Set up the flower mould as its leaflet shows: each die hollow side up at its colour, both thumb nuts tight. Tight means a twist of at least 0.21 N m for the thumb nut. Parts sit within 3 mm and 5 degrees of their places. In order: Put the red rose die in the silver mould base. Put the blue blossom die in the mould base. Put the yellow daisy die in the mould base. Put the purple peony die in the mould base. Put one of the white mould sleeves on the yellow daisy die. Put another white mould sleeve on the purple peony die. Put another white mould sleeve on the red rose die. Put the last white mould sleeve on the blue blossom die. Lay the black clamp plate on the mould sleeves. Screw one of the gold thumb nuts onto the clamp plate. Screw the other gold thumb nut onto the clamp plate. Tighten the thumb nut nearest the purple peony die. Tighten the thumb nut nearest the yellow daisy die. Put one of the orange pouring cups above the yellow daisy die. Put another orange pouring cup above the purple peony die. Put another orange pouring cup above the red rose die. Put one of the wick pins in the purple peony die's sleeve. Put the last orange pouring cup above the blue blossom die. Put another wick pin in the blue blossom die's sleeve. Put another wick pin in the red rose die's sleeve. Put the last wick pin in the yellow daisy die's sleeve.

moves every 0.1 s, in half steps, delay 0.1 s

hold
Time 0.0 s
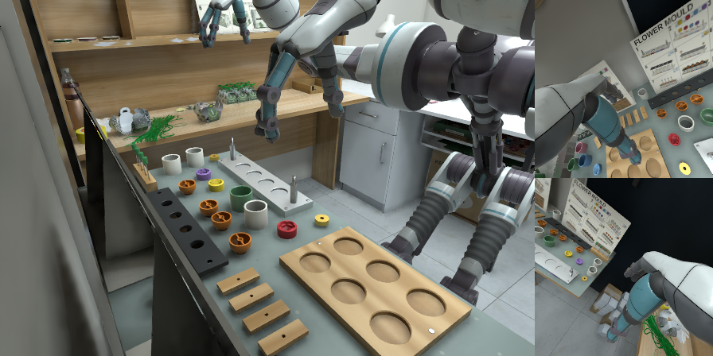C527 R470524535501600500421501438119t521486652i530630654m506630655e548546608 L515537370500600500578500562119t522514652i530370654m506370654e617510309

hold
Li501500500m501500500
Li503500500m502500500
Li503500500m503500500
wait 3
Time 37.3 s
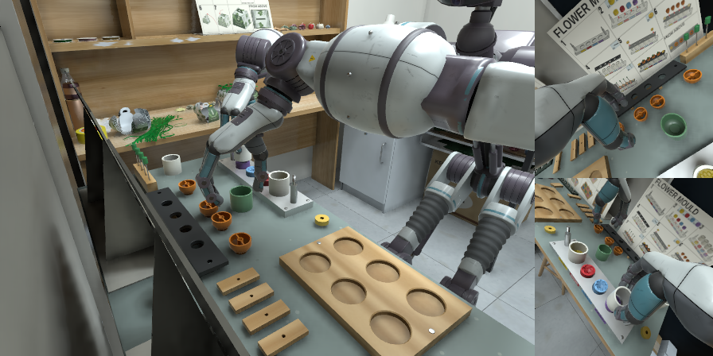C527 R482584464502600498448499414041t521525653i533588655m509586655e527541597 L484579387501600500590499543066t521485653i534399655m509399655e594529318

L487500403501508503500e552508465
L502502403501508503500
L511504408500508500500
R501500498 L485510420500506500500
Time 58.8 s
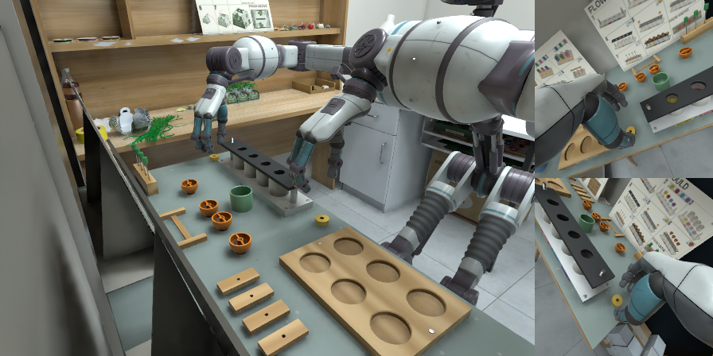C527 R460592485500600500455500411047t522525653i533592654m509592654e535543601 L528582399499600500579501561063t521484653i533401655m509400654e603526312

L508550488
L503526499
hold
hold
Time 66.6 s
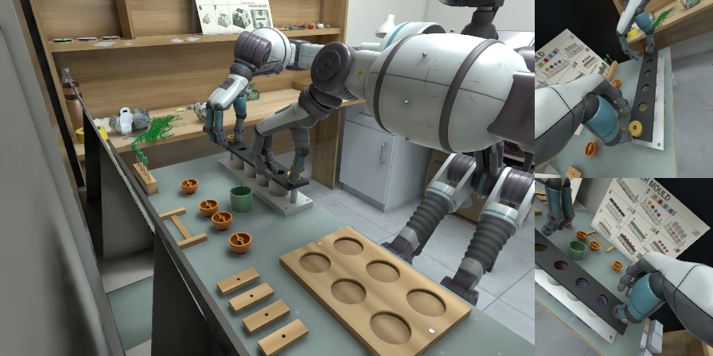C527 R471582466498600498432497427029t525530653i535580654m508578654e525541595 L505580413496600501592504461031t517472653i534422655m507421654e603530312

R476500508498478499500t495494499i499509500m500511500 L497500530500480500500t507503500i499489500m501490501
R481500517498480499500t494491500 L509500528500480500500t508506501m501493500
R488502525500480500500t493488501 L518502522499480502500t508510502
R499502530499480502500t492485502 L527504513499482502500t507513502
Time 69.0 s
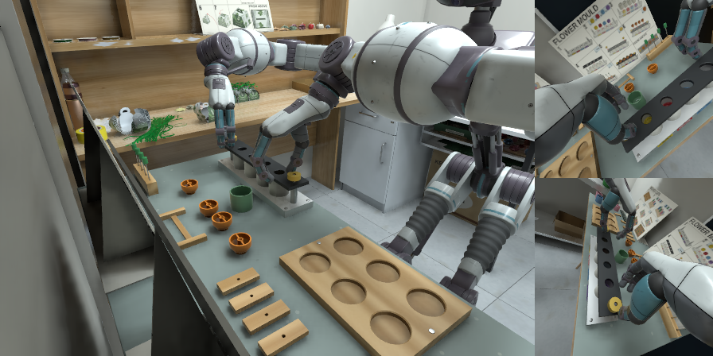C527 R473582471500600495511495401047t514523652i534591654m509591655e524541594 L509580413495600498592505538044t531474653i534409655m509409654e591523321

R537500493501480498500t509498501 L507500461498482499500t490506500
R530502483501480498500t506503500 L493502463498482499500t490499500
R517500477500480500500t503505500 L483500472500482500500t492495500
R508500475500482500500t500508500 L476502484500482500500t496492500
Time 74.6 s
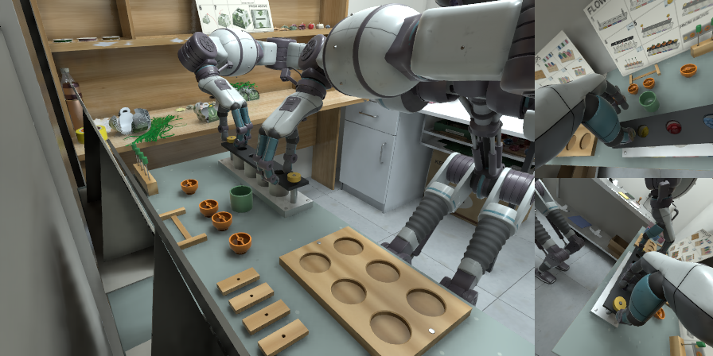C527 R476582474502600498562497421050t520520654i534591654m509591655e515538586 L511580414498600497563503578045t522475653i534409655m509409654e580510334

R492502507t501504499 L519506489
Rt499504499
hold
Rt499502500
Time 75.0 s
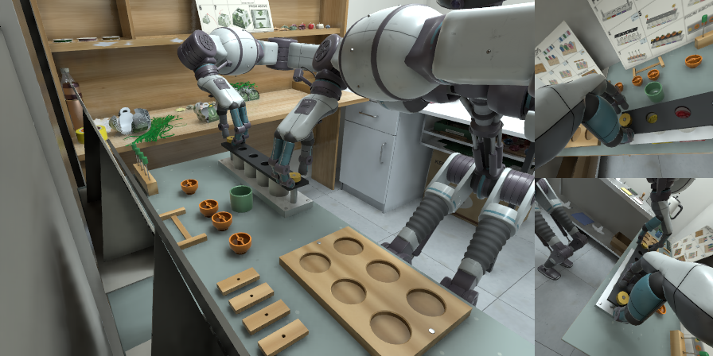C527 R474583476501600500562499421047t522524653i534591654m509591655e514539586 L515581413499600499563501578045t522475653i534409655m509409654e582510332

hold
hold
L500500500
hold
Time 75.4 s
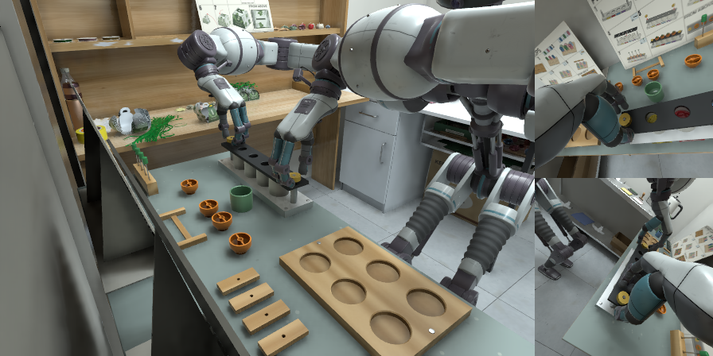C527 R475583476501600500562500421045t522525653i534591654m509591655e514539586 L515581413500600499563501578045t522475653i534409655m509409654e582510332

R500500500
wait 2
Rt500503500i500498500m501497500 Lt500498500i500503500m500503500
Rt500504500i500496500m501495500 Lt500496500i500505500m500504500
Rt500504500m500495500 Lt500496500i500505500m500504500
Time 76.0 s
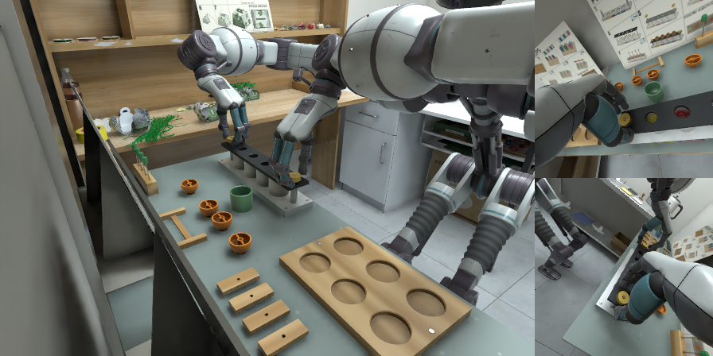C527 R475583476501600500562500421041t522528653i534589654m509588655e514539586 L515581413500600499563501578041t522473653i533412655m509411654e582510332

Rt500504500i500496500m500495500 Lt500496500i500505500m500504500
Rt500504500i500496500m500495500 Lt500497500i500505500m500504500
Rt499504500i500496500m500495500 Lt500497500i500505500m500504500
Rt499504500i500496500m500495500 Lt499497500i500505500m500504500
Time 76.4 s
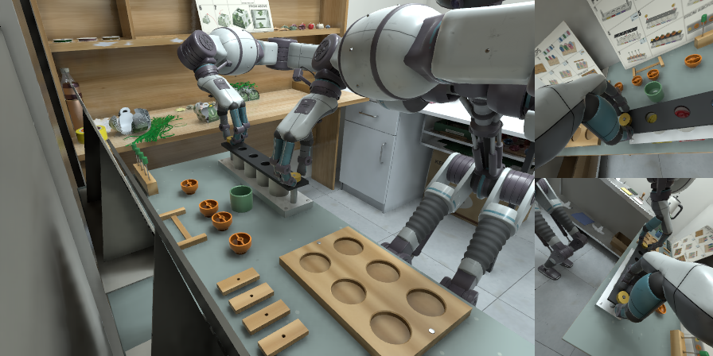C527 R475583476501600500562500421030t522532653i534584654m509582655e514539586 L515581413500600499563501578031t522469653i533418655m509416654e582510332

Rt500504500i500496500m500495500 Lt499497500i500505500m500504500
Rt500504500i500496500m500495500 Lt500497500i500505500m500504500
Rt500504500i500496500m500500499 Lt500496500i500505500m500504500
Rt500499500i500496500m500501499 Lt500496500i500501500m500504500
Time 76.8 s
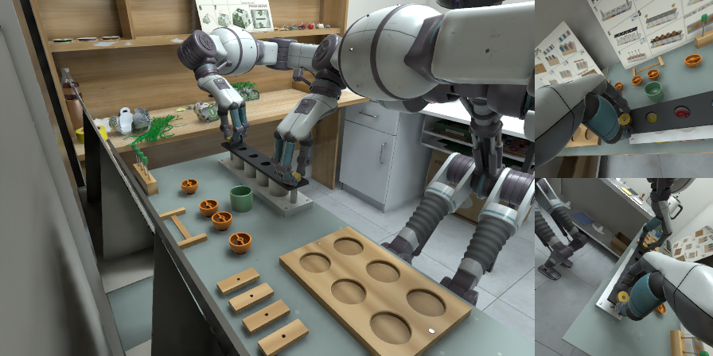C527 R475583476501600500562500421023t521535654i534579654m509579655e514539586 L515581413500600499563501578023t521466653i534423655m509421654e582510332

Ri500496500 Lt500501500m500504500
Ri500499500 Lt501496499i499505499m500501499
Rt501511498i499497499m499495499 Lt502484496i499510497m500506497
Rt502519495i499493498m499492497 Lt502478494i498513496m500509496
Rt501515496i499495498m500494498
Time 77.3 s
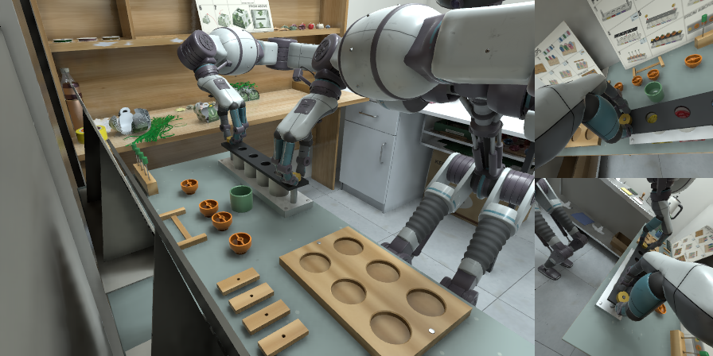C527 R475583476501600500562500421021t522536653i533577654m509579654e514539586 L515581413500600499563501578020t522464653i534424655m509423654e582510332

R500500500500518500500t501516495i499493497m500493497 L500500500500518500500t502479494i498513496m500509497
R501500498499554502500t501519494i499492497m500491496 L500500500500554500500
R501498498499582502500t502520494i498491497 L501498498500582500500t503476493i498513496m499511496e570512436
R503498499499594502500t502521494i498490497m499491497e568522557 L501498498502594501500t504473491i497514495m499512495
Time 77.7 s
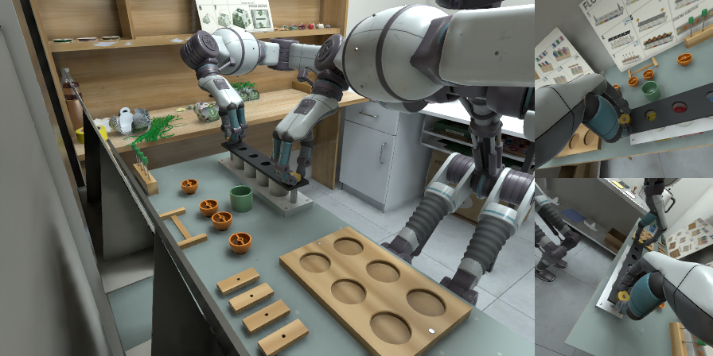C527 R474583476501600501541500409019t521538653i534576654m509578654e521542592 L515581413500600499580501561019t520463653i534425655m509423654e589511325

R501498498497594501500t503524492i498489497m499489496 L501500498502594501500t505471490i497516494m499513494
R501498498497592501500t504527491i498487496m499488495 L501500498502592501500
R498498499497588501500t505528490m500488495e543510530 L501500498502588501500e571524450
R498498499499582502500 L499498497504582502500e559508464
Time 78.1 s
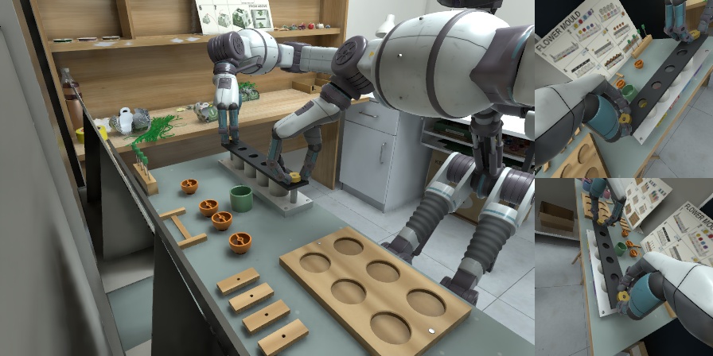C527 R475583476502600501476501403017t519539653i534575654m508577653e532545600 L515581413500600498600500499017t520462653i535425655m508424654e604517314

R498498499498578504500 L499498497504578500500
R498498499498576504500 L499498497503574499500
R498498499499574502500t508526491i497489496 L499500497503572499500
R496498500499568502500t510528490i497489496m499487495 L499498497503566499500
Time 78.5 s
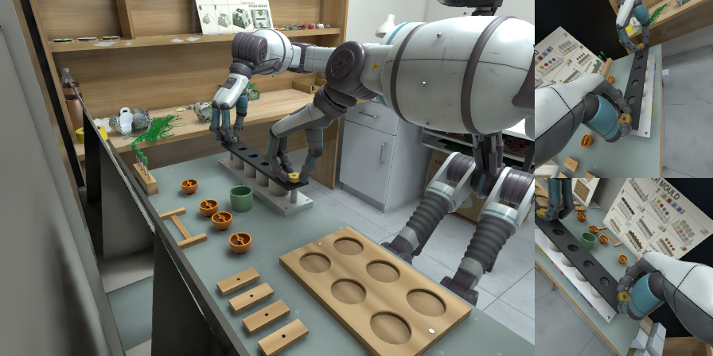C527 R475583476501600500429500430017t516539652i535574654m509578654e533545600 L515581413500600499585500447017t521462653i535425655m508424654e610521310

R496498500499544502500 L499498497503544499500
Rt513528490 Le498508499
Re494492495
Rt515528490m499486494
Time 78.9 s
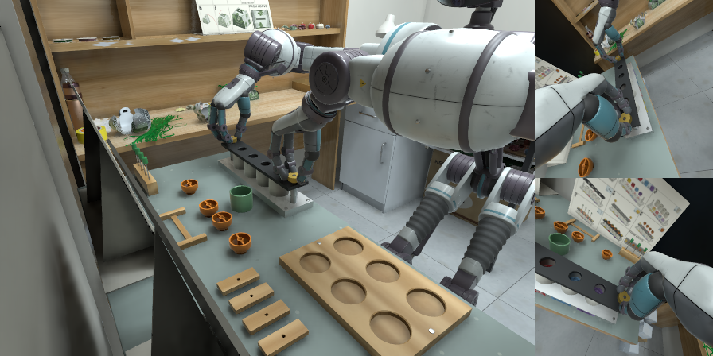C527 R475583475500600499414499449016t514539652i535574653m509578654e531545599 L515581413500600500568501427017t521462653i535424655m508424654e609525309

hold
Lt503479493i496514495m500509496
Rt516529490i496489496 Lt501493498i499505499m500503499
L500496500t500501500i501500500m500499500
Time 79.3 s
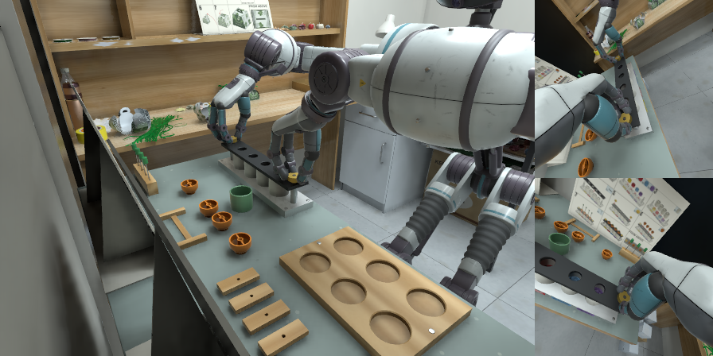C527 R475583476500600499414499449016t515539652i535574653m509578654e531544599 L515581413500600501568501427018t521462653i535424655m509424654e609525309

Rt517529490 L502496501i500499500
L501496503499500502500
L501498503t500501500i499500500m500500499
R495498502 L501500503500496500500t500503500i500498500m500498500
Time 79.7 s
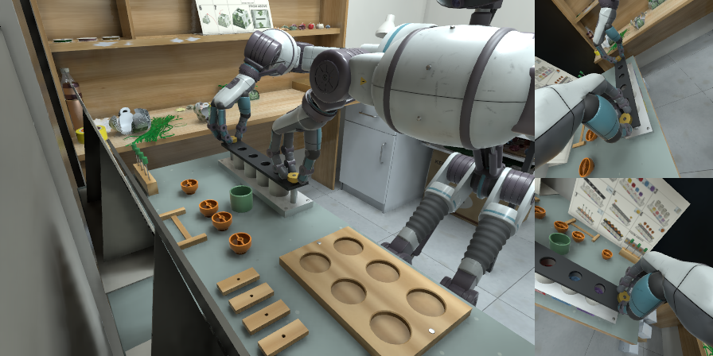C527 R475583475500600499414499449017t517539653i534574654m508578654e531544599 L515580413499600500568501427022t521464653i535422655m508422654e609524309

L502500501501472498500t500507500i500492499m500493500
Rt516530489 L502500501500448500500t500507500i499491499m500490500
L500500500500432500500t500504500i499494499e499472506
L499500502500428500500i499498500m501498500
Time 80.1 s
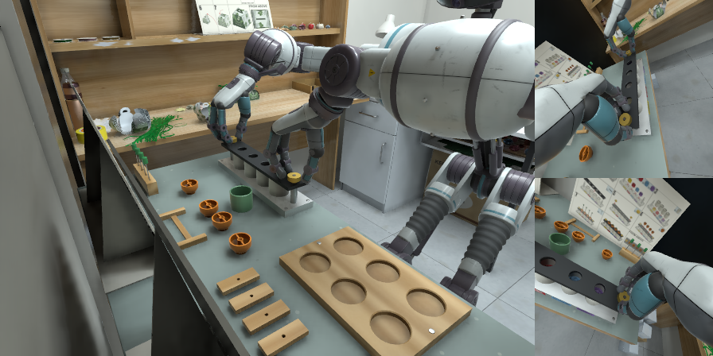C527 R475583476500600499414499449018t518538653i534575654m508578654e531544599 L516581413500600500587500451037t521471653i535414654m508413654e610519310

L497500501500424500500t500499500i499500500
L497500501499420502500e460470528
L499502502498414499500
L499500502498408499500e425460559
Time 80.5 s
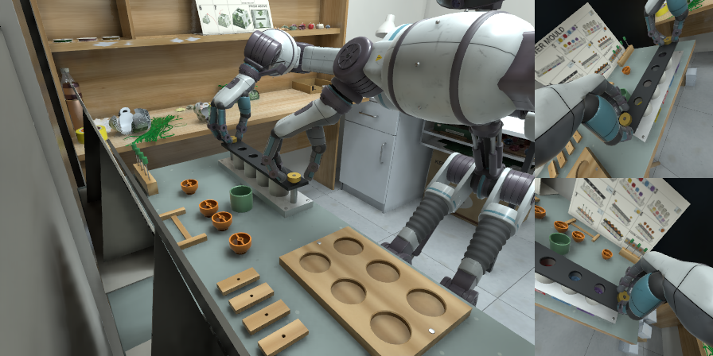C527 R475583476500600499414499449018t519538653i534575654m508578654e531545599 L516581413500600501600500506036t521470653i534413654m509413654e603515315

Rt516530489i497487495e496492500 L496500503498400499500
L497502501496390498500e401462586
L499504502496398498500
L499504502494438499500
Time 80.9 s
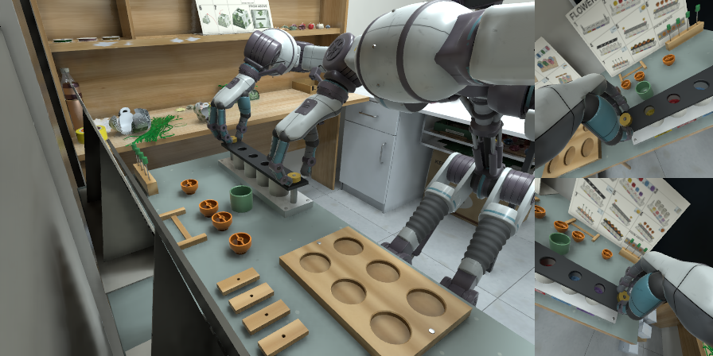C527 R475583476500600499414499449018t519538653i534575654m508578654e531544599 L516581413499600502570499571036t521470653i534413654m509413654e586509329

L500502500494476499500
L501500498496496498500
hold
Lt500499500i500502500m500501500
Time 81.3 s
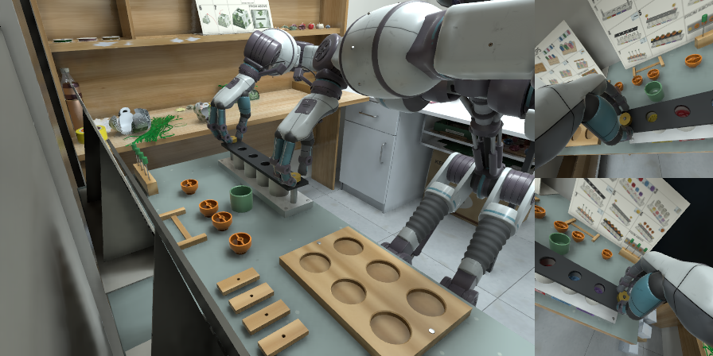C527 R475583476500600499414499449018t520538653i534574654m508578654e532544599 L516581413500600499563501578036t521470653i534413654m509413654e582508332

L497502501t500496500i500505500m500504500
hold
Lt500496500i500505500m500504500
Rt516530488i496487495 Lt500497500i500505500m500504500
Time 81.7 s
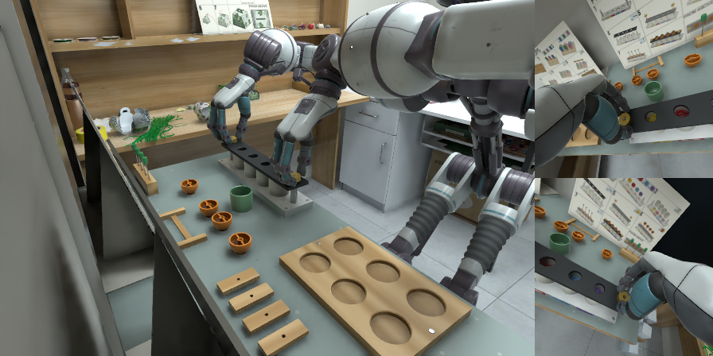C527 R475583476500600499414499449018t520538653i534575654m508578654e532544599 L515581413500600499563501578028t521466653i534419654m509417654e582508333

Lt500497500i500505500m500504500
Lt500497500i500501500m500504500
Lt500501501i500499500m500504501
Lt500502500m500501500
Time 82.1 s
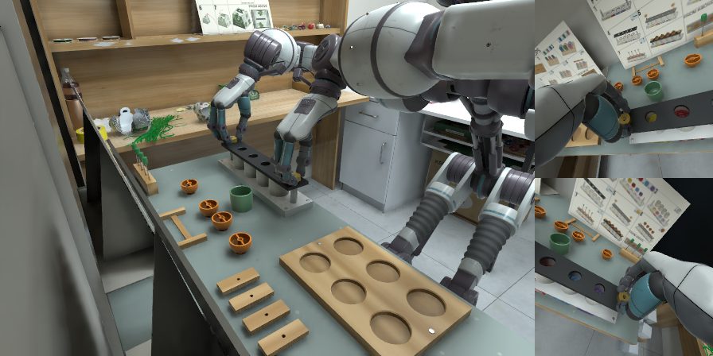C527 R475583476500600499414499449018t520538653i534575654m508577654e532544599 L515581413500600499563501578024t521465654i534420655m509422655e582508333

Lt501492498i499506499m499502499
Lt502483495i499510497m499506496
Lt501486497i499509498m499505498
L498500499500510500500t501484496i499509498m500506498
Rt498522492 L498498499500544500500t502481495i498510497m500506498e540498464
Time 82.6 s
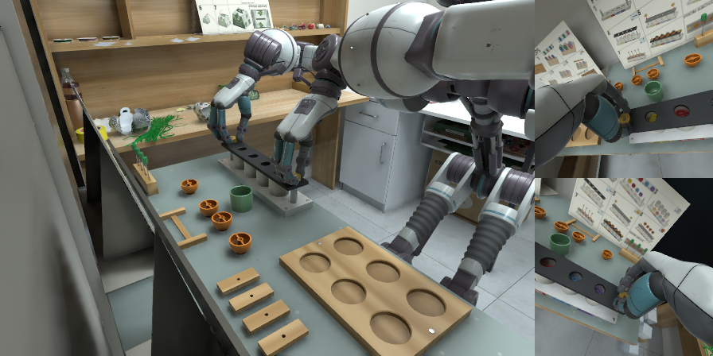C527 R475583475500600499414499449008t537547650i533573653m508577654e531544599 L515581413500600499563501577019t521463653i534423655m508424653e583508332

Rt487510497i499492497m500490496 L499498497500578500500t502478493i498511496m500507497
Rt486509498i499490497m500489496 L501498498502594501500t503474491i498511496m500508496e585520425
Rt487509497m500488495 L499498497502596501500t502472490i498513495m500510496
Rt488510496i499489496m500487494 L499498497502594501500
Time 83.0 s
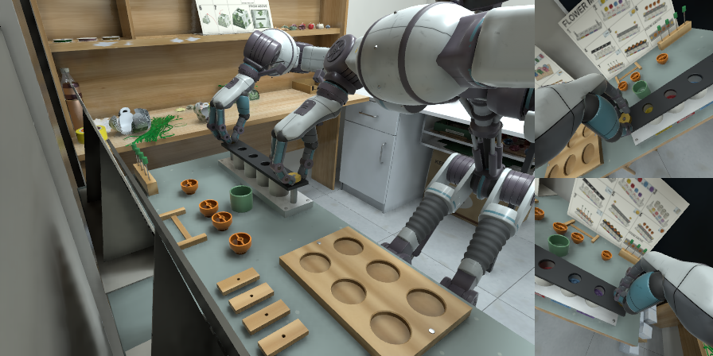C527 R475582475500600499414499450000t537559647i533572653m508575654e531544599 L515581413501600499594499535018t523462653i534423654m509424653e596511320

Rt488510496i499488496m500487494 L499498497502592501500i497514495e574528447
L498498499504584502500e563510461
Rt488511496i498488496 L498498499504578502500
Rm499486495 L498498499504574502500
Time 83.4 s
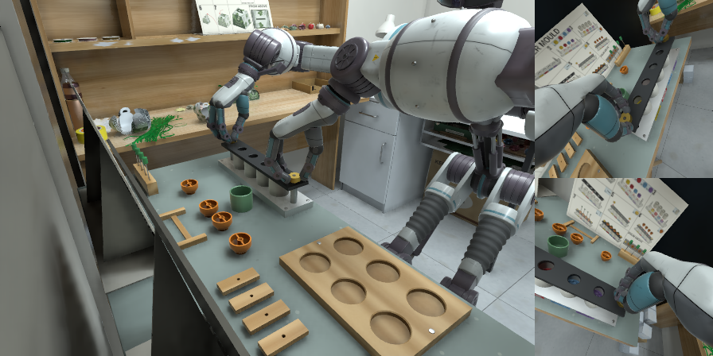C527 R475582475499600498414499450000t538559647i534571654m509575654e531544599 L515581412501600499596499474017t525461653i534422654m509425653e608515312

Ri498487495m499486494 L498498499502574501500t497474490i497516495m500509496
Rt488512495 L497498501502572501500
Rm499486493 L498498504503550499500e494546495
Lt492475491i498518494m500507497
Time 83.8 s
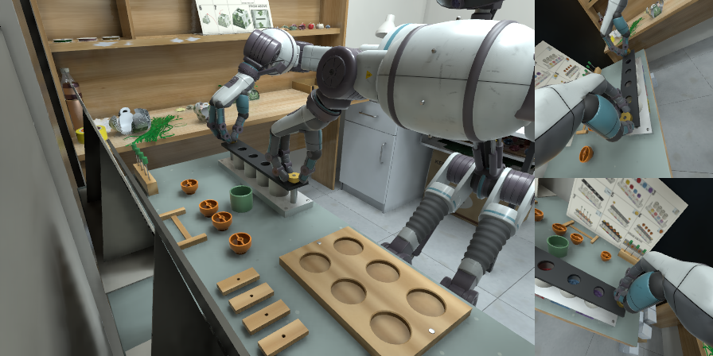C527 R475582475499600498414499450000t538559647i534571654m508574654e531544599 L515581412500600500572500431017t529461652i533421655m509426653e609524310

hold
L500498504500504500500t490475490
hold
L501498503t489475490
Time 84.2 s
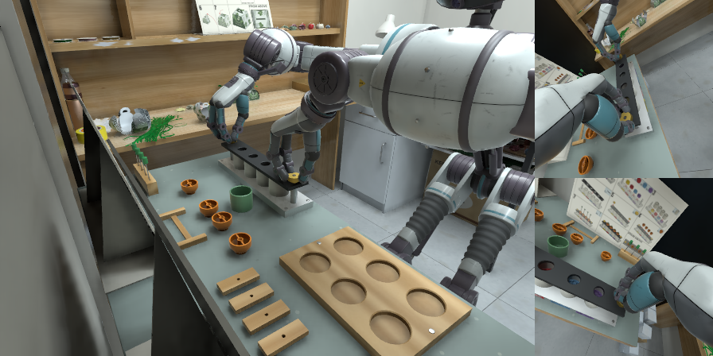C527 R475582475499600498414499450000t538559647i534571654m508574654e531544599 L515581412500600501569500428017t529461652i534421655m508426653e609525309

Rt492512496m500486494 Lt492478492i498515495m500505497
Rt491504499i498493498m500492496 L501496503t496491497i499506498m500502499
R500504509t486482504i500510500m501508499 Lt501500500i499500500m501500500
Rt488468506i500517500m501519500 Lt500501500i500499500m500499500
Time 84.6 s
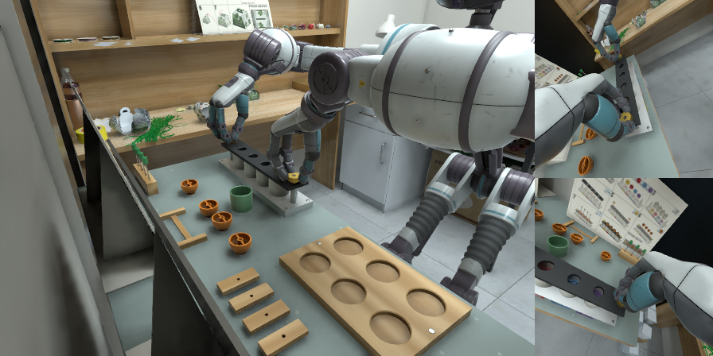C527 R475582475500600498414499450000t538558647i533573654m508575654e531544599 L515581412500600501569500428018t530461652i534420655m508426653e609525309

Rt487458507i501522501 L500496504
R502506510t485461504i500518501m500517501 Lt499501500i500500499m500499500
R501506507t487474499m500508500 Lt499502500i500498500m500498500
R502492501t495494499 L500492500t498505500i500494500m501493500
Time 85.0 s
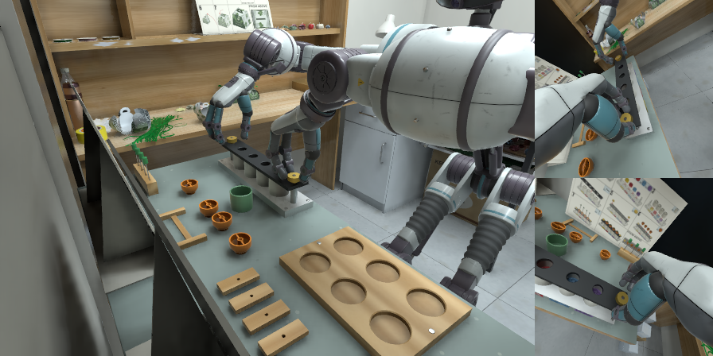C527 R475582476500600499413499450062t522515653i534597655m509597654e531544599 L515581413500600500568500427023t529465653i535419655m508423653e609525310

R499480497t499503500 L501484498t495510500i499492500m501486500
R493470483501494498500t502506501 L494474490500492500500t494512500i499491500m501486501
R481466466501488498500 L485466480500482500500t495512500i499490500m500488501
R465472439500482500500 L470470457500472500500t497509500i500491500m500491501
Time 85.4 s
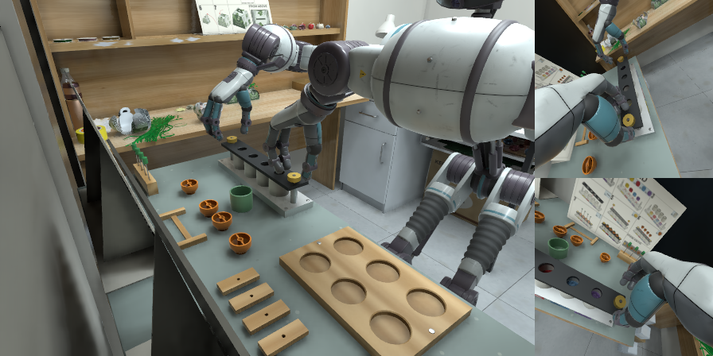C527 R473577473500600499416500446060t521518653i534598655m509598654e527543596 L514576411500600500572500431049t523477653i534408655m509408654e610522309

R452484415502478501500 L457482437500466500500t498505500e518478495
R446498401502476501500 L450496425500464500500e514482498
R445504398500476500500 L446500423499464502500e510482498
R446512403500478500500 L447504426497462501500
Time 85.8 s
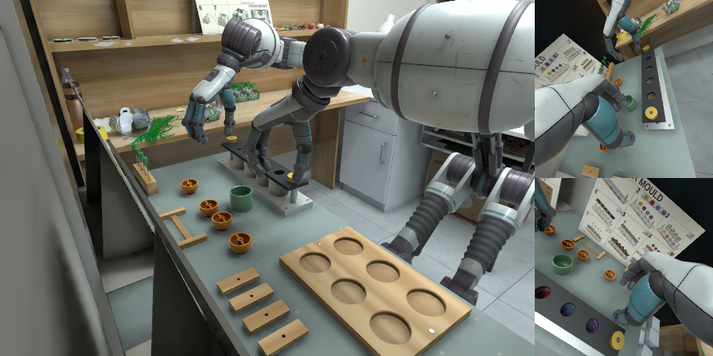C527 R462575454501600500425501433059t521518653i534598655m509598654e510537582 L504574397501600501587500451059t522482653i534402655m509402654e613518309

R447520408500478500500 L449506427497462501500
R454538420497476501500e451496436 L450516427499462502500e498500499
R464554436497476501500e465506452 L451526430499464502500e495500502
R479560461499478502500e480510473 L459538443499464502500
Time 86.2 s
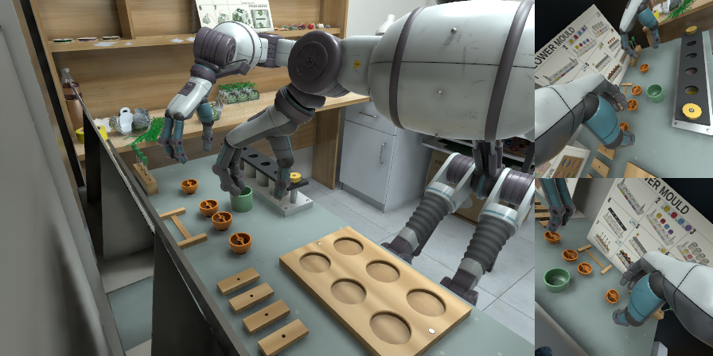C527 R453583437501600501438502422059t522518653i534598655m509598654e499535568 L494577382501600501597499476059t522482653i534402655m509402654e612518309

R489548481499482502500e491510487 L467546458497464501500
R497532496497488501500 L481552475497464501500
R499512502 L492542489499468502500
L499526497499480502500
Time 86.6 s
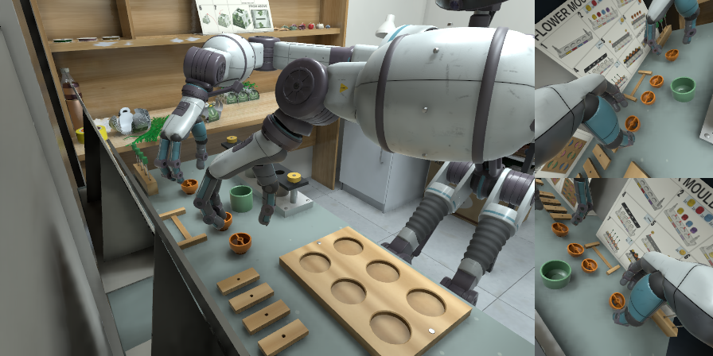C527 R451590435501600500445501416059t522518653i534598655m509598654e498536566 L488586375500600501600500501059t521482653i534402655m509402654e610520310

hold
hold
L499502502
hold
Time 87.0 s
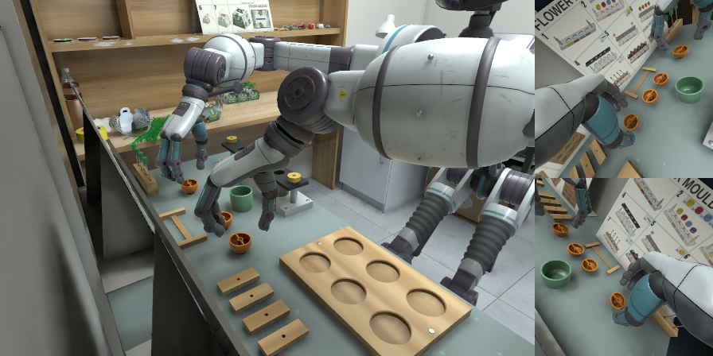C527 R451589435501600500445500416059t522518653i534598655m509598654e498537567 L489587375500600500600500505059t521482653i534402655m509402654e609521310

hold
hold
L499502502
hold
hold
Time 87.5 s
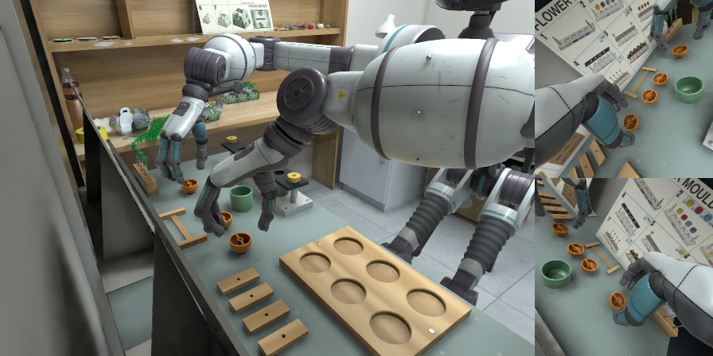C527 R451589435501600500445500416059t522518653i534598655m509598654e498537567 L488588375500600500600500504059t521482653i534402655m509402654e609521310

hold
R497514496t500502500i500497500m500498500e498490495 L498512499500498500500t500496500i500503500m500503500e496496503
R496526494502500501500t500504500i500495500m500495500 L494524499t500493500i500505500m500505500
R495534496t500504500i500495500 L494532499t500494500i500505500m500505500
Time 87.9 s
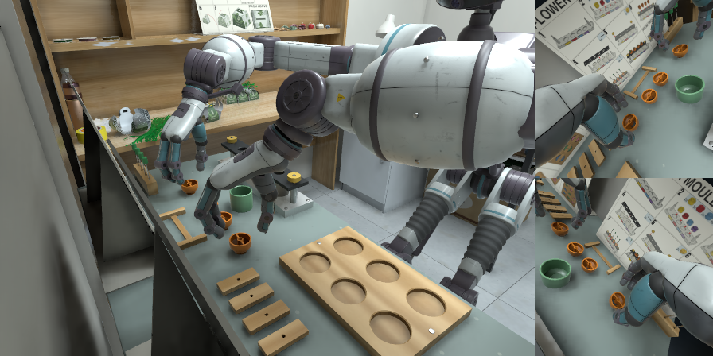C527 R451592434500600500445501416055t522520653i534595655m509596654e498535566 L488589375500600500600500505053t522478653i534405655m509405654e608521311

R498536499t500504500i500495500m500495500 L498536499t500496500i500506500m500505500
R498526499t500504500i500494500m500495500 L500526500t500497500i500506500m500505500
R500518500t500504500i500494500m500495500 L500514500t500497500i500506500m500505500
Rt500504500i500494500m500495500 L500506500t500497500i500506500m500505500
